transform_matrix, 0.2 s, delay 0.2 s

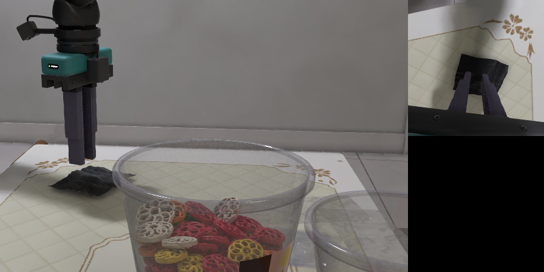R 21 -655 454, 1 0 -100, 99 12 1, 22. Camera -677 -1248 736, 85 45 -27, 47 -88 2
matrix: -0.117 0.993 0.007 0.021 0.993 0.117 0.003 -0.655 0.002 0.007 -1.000 0.454; gripper: 0.022

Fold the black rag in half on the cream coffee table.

matrix: -0.023 1.000 0.005 -0.018 1.000 0.023 0.000 -0.670 0.000 0.005 -1.000 0.437
